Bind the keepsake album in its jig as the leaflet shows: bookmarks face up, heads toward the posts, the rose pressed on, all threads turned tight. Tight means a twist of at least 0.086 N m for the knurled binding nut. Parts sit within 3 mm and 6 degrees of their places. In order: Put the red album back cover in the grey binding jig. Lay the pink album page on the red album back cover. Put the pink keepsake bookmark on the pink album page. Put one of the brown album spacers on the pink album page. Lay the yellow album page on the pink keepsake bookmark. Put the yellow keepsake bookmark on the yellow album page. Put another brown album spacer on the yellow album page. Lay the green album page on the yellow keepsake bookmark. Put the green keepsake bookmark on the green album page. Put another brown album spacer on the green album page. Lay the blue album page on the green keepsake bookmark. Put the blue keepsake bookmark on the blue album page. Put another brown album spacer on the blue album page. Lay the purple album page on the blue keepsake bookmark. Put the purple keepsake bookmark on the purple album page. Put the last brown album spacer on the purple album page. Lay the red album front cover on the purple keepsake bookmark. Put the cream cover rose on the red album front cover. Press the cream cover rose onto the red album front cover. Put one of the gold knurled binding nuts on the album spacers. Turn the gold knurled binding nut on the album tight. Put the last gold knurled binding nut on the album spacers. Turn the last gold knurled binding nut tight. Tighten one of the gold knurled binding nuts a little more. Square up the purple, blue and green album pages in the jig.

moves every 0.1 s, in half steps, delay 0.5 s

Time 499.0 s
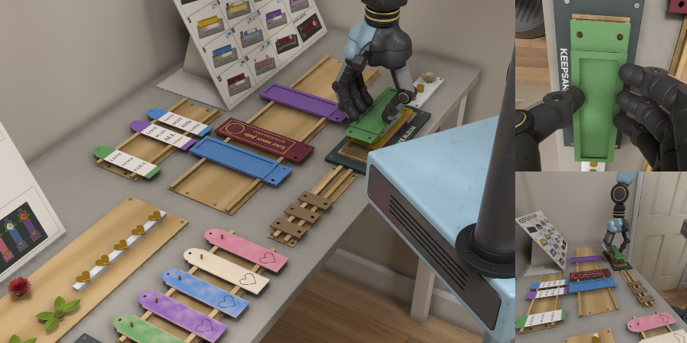C536 R550693560500600500416500554033t500470676i530526678m500526678r470526678e573517521

R500520500
R500520500
R500516502
R502510500m500495499
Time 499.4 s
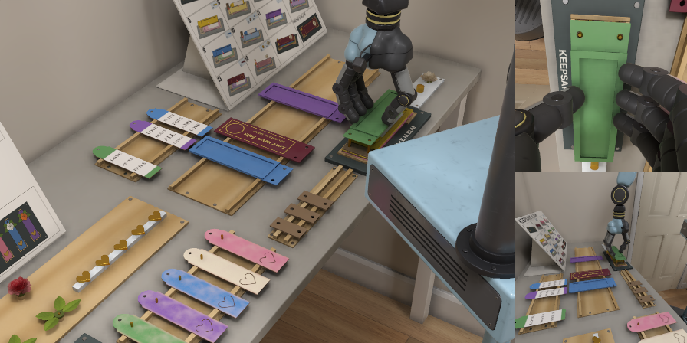C536 R550694560500600500416500555033t500470676i530526678m500526678r470526678e572518523

Rt500508498i500497499m500497499r500497499
Rt500502499i500501500m500501500r500501500
Rt500498500i500504500m500504500r500504500
Rt500497500i500504500m500504500r500505500
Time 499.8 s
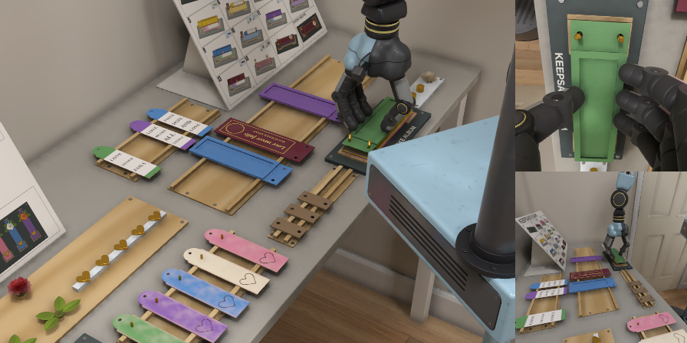C536 R550699560500600500416500554033t500470676i530526678m500526678r470526678e570521527

Rt500496500i500504500m500504500
Ri500502500m500502500r500502500
Rt500499500
R500494500
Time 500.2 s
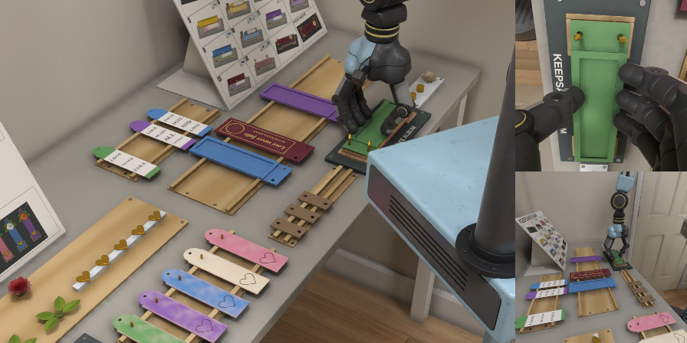C536 R550700560500600500416500555033t500470676i530527678m500527678r470527678e570522528

R498488500500502500500
R490484507500508500500
R477486515500516500500t500502500i500498500m500498500r500498500
R460492528500526498500t500505500i500494500m500495500r500495500
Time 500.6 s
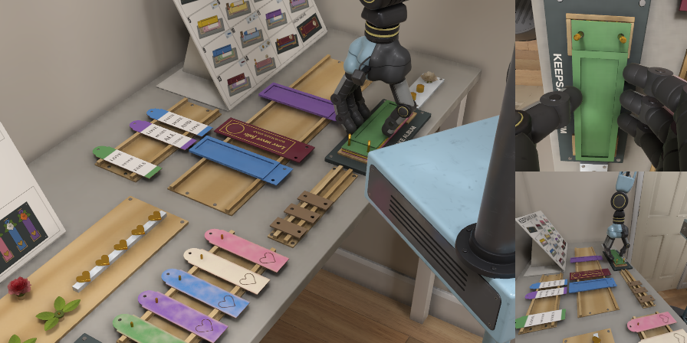C536 R550700560500600500416500555040t500467676i530531678m500531678r470531678e570522527

R446498535500534498500
R431500540500544500500t500505500i500494500m500495500r500495500
R423500541500550500500t500505500i500495500m500495500r500495500
R408500528500552500500t500501500i500499500m500499500r500499500
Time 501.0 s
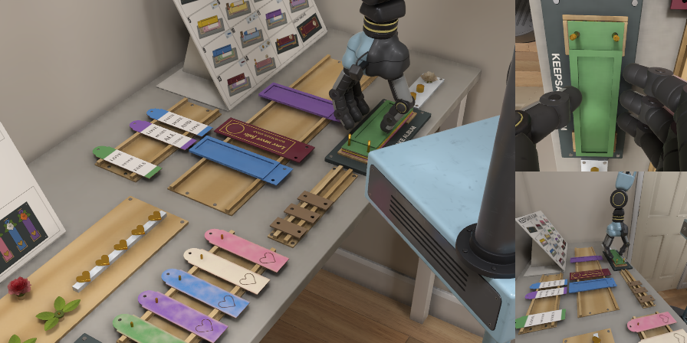C536 R549698561499600500418500558040t500467676i530531678m500531678r470531678e570520526

R393502511502552500500t500504499i500498499m500498499r500498499
R386500493502550500500t500502500i500499500m500498500r500498500
R387500479502548500500i500498500m500498500r500499500
R386500471502546500500t500505499i500497500m500497500r500497500
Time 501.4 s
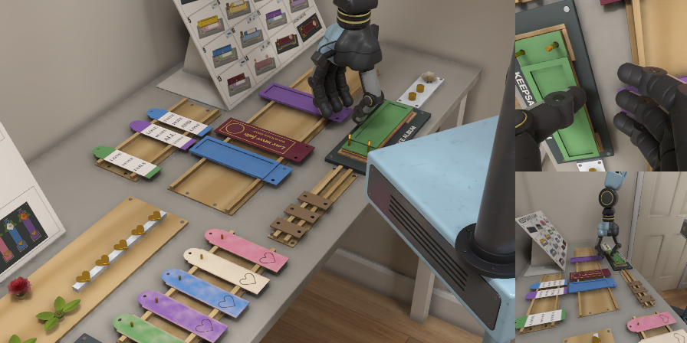C536 R537697568500600500438500578030t500472676i530525678m500525678r470526678e562523525

R384500463500544500500t500500501i500499500m500499500r500500501
R380500456500542500500r500499500e420524439
R377500452502542500500t500499500i500501500
R371500446502544500500
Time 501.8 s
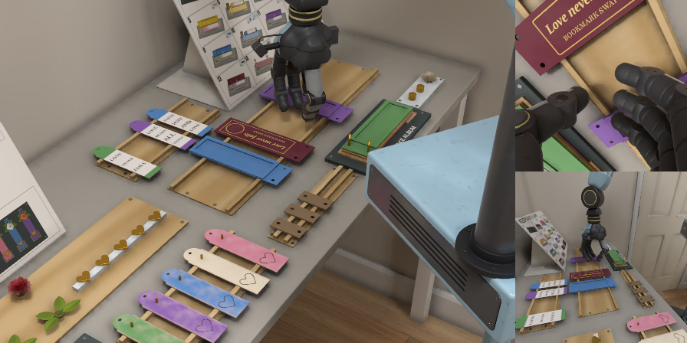C536 R511697569500600500475500597024t500475676i530522678m500523678r470523678e542528519

R367500442502544500500
R366500437500544502500
R366502431500544502500
R378504436502540500500
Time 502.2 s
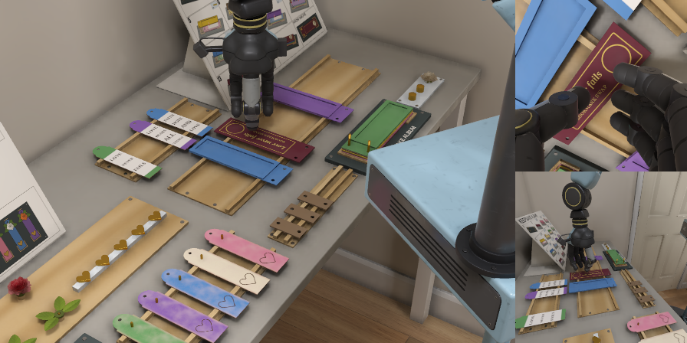C536 R486697560501600500507500600022t500476676i530521678m500521678r470522678e525533506

R397508445502532500500
R426508461500522502500
R461508480500512502500
R486504493
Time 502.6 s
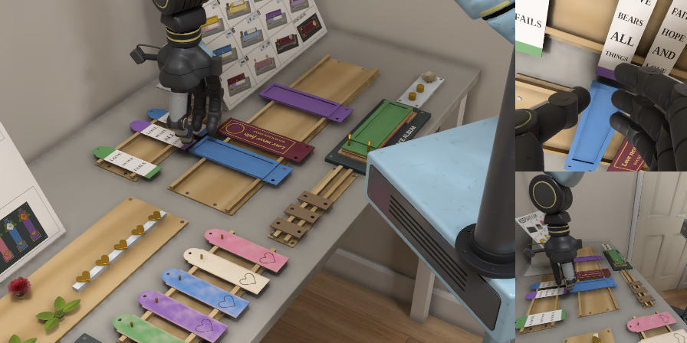C536 R461697548500600499535500594022t500476675i530521678m500521678r470522678e513539495

hold
hold
R502500500
hold
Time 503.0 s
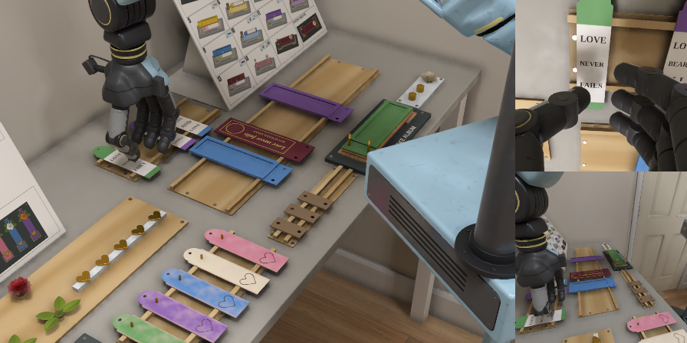C536 R442699538501600500554500584022t500476675i530522678m500521678r470522678e502547483

R500502500
R500506500
R500512500
R500518500500500502500
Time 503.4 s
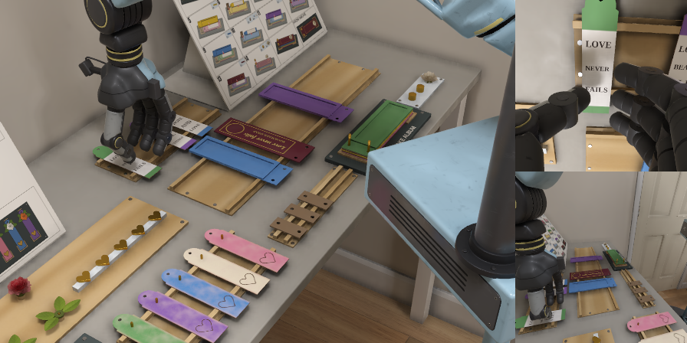C536 R441699537500600500554500584022t500476675i530522678m500521678r470522678e501548482

R500520500t500502500i500497500m500497500r500497500
R500516500t500504500i500495500m500495500r500495500
R500510500
R500506500t500504500i500496500m500496500r500496500
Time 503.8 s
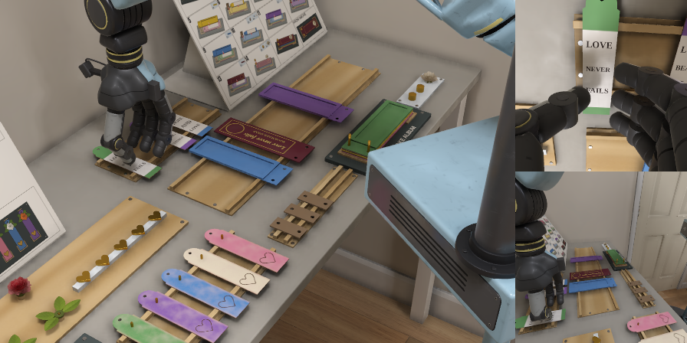C536 R441701537500600500554500584022t500476675i530522678m500521678r470522678e501549483

Rt500499500i500499500m500499500r500499500
Rt500502500i500499500m500499500r500499500
R502500500
R502496500
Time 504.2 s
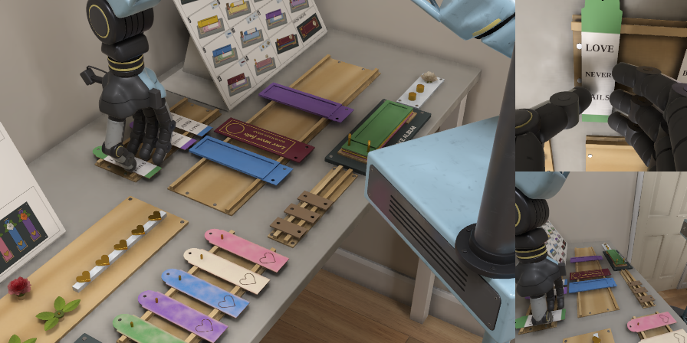C536 R440704537500600500554500584017t500478675i530519678m500518678r470519678e500550484

R502490500
R500486500
R500488500i500499499
hold
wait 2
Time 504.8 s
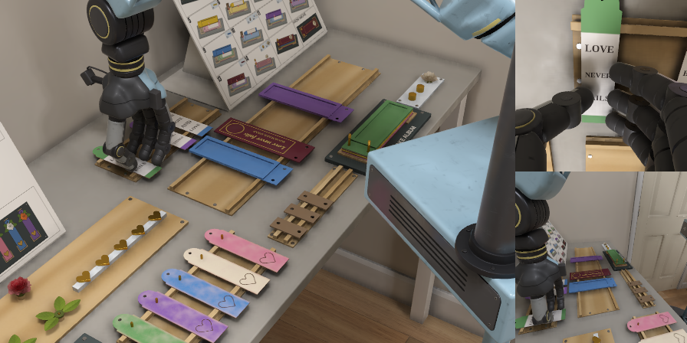C536 R441704537500600500554500584014t500480676i530517678m500517678r470517678e500550484

R502490500
R506480502500498500500
R523470513500492500500
R548470529500486500500
